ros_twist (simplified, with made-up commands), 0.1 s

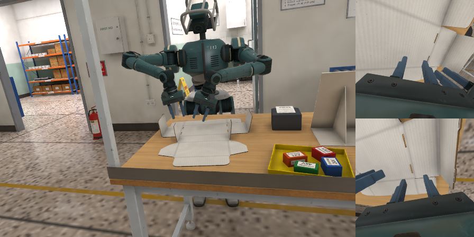R 469 -143 69, 0 18 -98, 0 -98 -18, 45. L 502 -34 60, 0 -40 -92, 0 -92 40, 40. Base. Camera 1680 50 414, -95 -15 -28, -13 99 -11

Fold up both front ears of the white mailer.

right_twist: {linear: {x: -0.111, y: 0.001, z: -0.032}, angular: {x: -0.09, y: 0.00, z: -0.02}}
right_gripper: {position: 0.053}
left_twist: {linear: {x: -0.081, y: 0.143, z: 0.017}, angular: {x: 0.37, y: 0.02, z: 0.01}}
left_gripper: {position: 0.050}
cmd_vel: {linear: {x: 0.000, y: 0.000}, angular: {z: 0.00}}
